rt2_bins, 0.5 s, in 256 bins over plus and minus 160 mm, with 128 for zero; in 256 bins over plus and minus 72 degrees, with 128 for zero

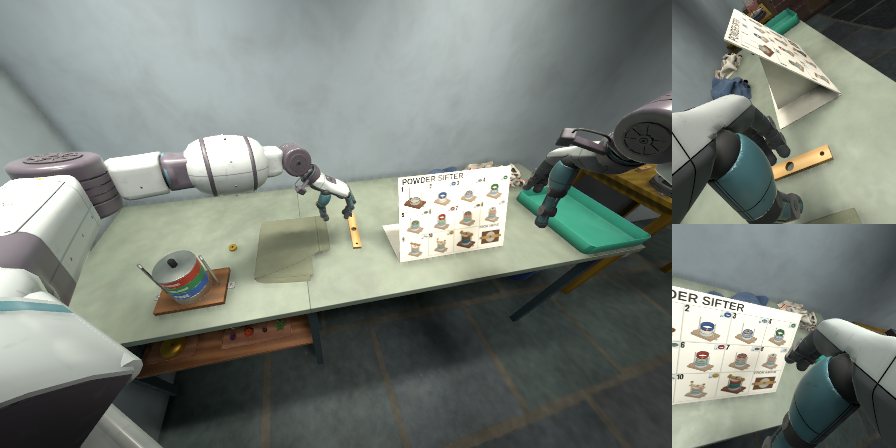R 751 -225 339, 0 0 -100, 100 0 0, 119, tips 21 -14 152, 30 130 154, 6 130 155. L 712 279 136, 1 -1 -100, -63 77 -1, 50, tips 21 -23 153, 30 -94 155, 6 -93 154. Base. Head 25 45. Camera 177 34 670, 65 30 -70, 42 -91 0

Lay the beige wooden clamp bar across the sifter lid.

0 128 128 128 128 128 128 0 128 128 128 128 128 128 128 128 128 169 92 77 129 129 114 146 128 128 128 128 128 128 128 128 128 128 128 128 128 128
